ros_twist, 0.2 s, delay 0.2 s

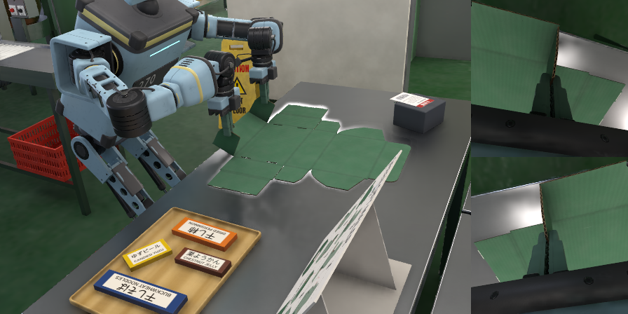R 455 -135 87, 3 1 -100, 2 100 1, 2. L 461 120 87, 3 -1 -100, 1 100 -1, 2. Base. Camera 1111 -1265 710, -43 76 -48, 89 45 -8

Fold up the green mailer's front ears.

right_twist: {linear: {x: 0.058, y: 0.001, z: -0.008}, angular: {x: 0.01, y: 0.66, z: -0.01}}
right_gripper: {position: 0.000}
left_twist: {linear: {x: 0.056, y: 0.001, z: -0.010}, angular: {x: 0.01, y: 0.65, z: 0.01}}
left_gripper: {position: 0.000}
cmd_vel: {linear: {x: 0.000, y: 0.000}, angular: {z: 0.00}}
